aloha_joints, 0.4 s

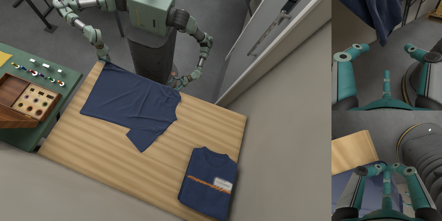R joints 98 55 -103 131 -121 98 91, 370 -240 829, 0 0 -100, -71 71 0, 0, tips 0 -10 145, 6 4 143, -5 3 143. L joints -36 35 11 104 -73 50 -173, 302 291 636, 67 -67 -31, -51 -72 47, 89, tips 0 52 147, 45 -26 147, -45 -26 146. Torso joints 255. Base. Camera 922 414 1822, -32 -8 -94, -36 93 4
[-0.637, 0.606, 0.186, 1.814, -1.275, 0.877, -3.011, 0.62, 0.000, 0.052, 0.147, 0.045, -0.026, 0.147, -0.045, -0.026, 0.146, 1.709, 0.963, -1.798, 2.293, -2.112, 1.718, 1.580, 0.00, 0.000, -0.010, 0.145, 0.006, 0.004, 0.143, -0.005, 0.003, 0.143, 0.255, 0.000, 0.000, 0.000]

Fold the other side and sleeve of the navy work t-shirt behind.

[-0.594, 0.589, 0.147, 1.768, -1.275, 0.872, -2.980, 0.57, 0.000, 0.049, 0.147, 0.042, -0.024, 0.147, -0.042, -0.024, 0.147, 1.709, 0.963, -1.798, 2.292, -2.112, 1.718, 1.580, 0.00, 0.000, -0.004, 0.141, -0.001, -0.001, 0.139, 0.001, 0.000, 0.139, 0.255, 0.000, 0.000, 0.000]
